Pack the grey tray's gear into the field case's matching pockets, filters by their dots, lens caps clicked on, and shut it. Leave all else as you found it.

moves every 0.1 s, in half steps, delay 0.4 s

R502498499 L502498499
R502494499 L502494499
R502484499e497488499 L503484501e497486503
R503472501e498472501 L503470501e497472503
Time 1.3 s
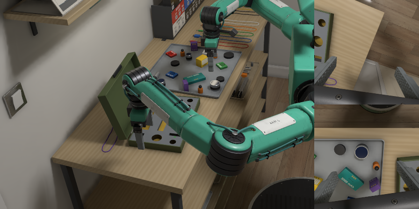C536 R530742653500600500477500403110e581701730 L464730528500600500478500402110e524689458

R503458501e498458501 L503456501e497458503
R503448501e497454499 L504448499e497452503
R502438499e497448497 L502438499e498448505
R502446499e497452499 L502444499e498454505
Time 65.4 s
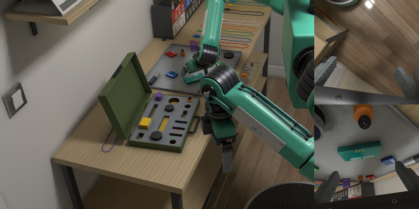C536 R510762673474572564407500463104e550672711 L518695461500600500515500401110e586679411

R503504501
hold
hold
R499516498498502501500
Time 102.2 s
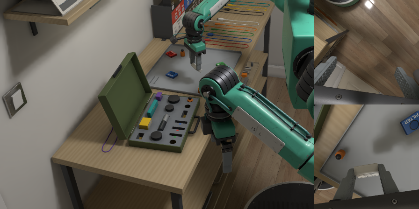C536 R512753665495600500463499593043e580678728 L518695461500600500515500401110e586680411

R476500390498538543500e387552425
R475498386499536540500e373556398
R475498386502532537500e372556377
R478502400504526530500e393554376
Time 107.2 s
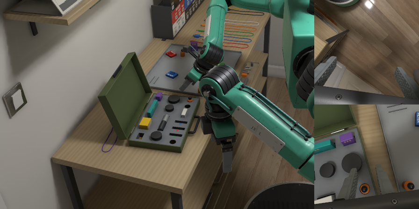C536 R497756639447581525544501590034e551689711 L519695461500600500515500401110e586680411

R502498633482526479500
R502496633482526479500
R502500633483524481500
R502500633483522483500
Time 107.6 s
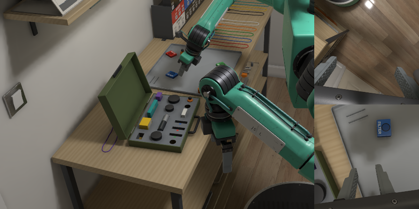C536 R498756667467592524559500581034e572683725 L518695461500600500515500401110e586680411

R502500633484522484500
R501498631485520486500e517494505
R502500620487516488500e503492501
R503504605488512491500
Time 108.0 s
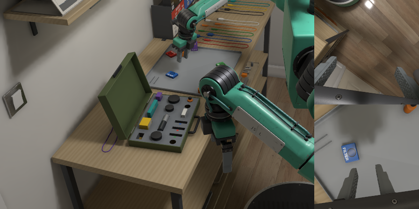C536 R498756695485598515573501568034e586682730 L519695461500600500515500401110e586680411

R504512577494508494500
R503518552497506497500
R501522527
R502520512
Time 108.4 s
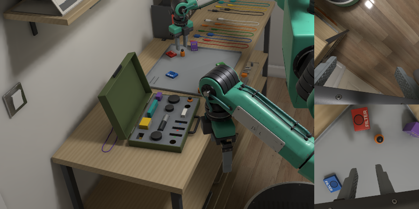C536 R499757722497600504582500557034e591681731 L518695461500600500515500401110e586680411

R501516502
R502510499
hold
R502500499
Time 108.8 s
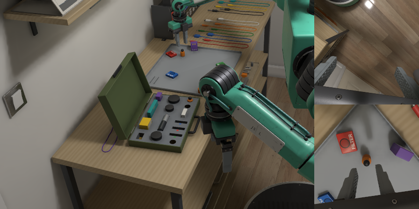C536 R500760735500600499585500553034e590682731 L518695461500600500515500401110e586680411

hold
hold
hold
hold
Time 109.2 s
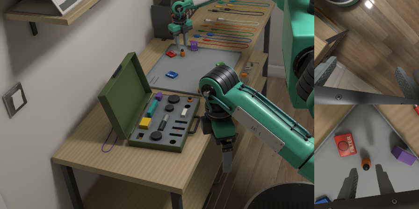C536 R500763735500600500584500554034e589683731 L518695461500600500515500401110e586680411

R501498497
hold
R501498497
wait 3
R502520499
R504540499
R504542499
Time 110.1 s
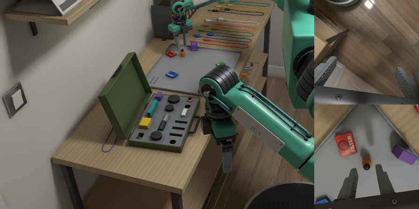C536 R499763734500600500584500554034e589683731 L518695461500600500515500401110e586680411

R502528499498500501500
R502512499
R502504499
hold
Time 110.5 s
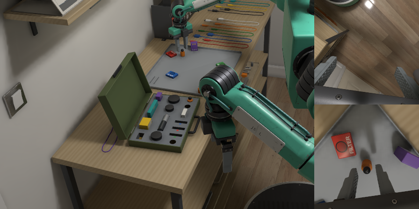C536 R500769734500600500584500554034e588684731 L518695461500600500515500401110e586680411

R502498499500500500466
hold
hold
hold
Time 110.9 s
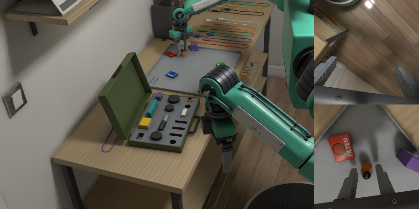C536 R500772734500600499584501554034e588686730 L519695461500600500515500401110e586680411

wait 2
R501468491
R502438476500502500500
R504426437500506500500
R505436399500508500500
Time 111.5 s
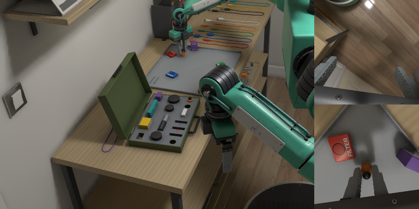C536 R500772734500600499584500554020e587686730 L518695461500600500515500401110e586680411

R505456373500512500500e489486498
R504476365499514498500e472488493
R505490363499516498500
R507496362499518498500
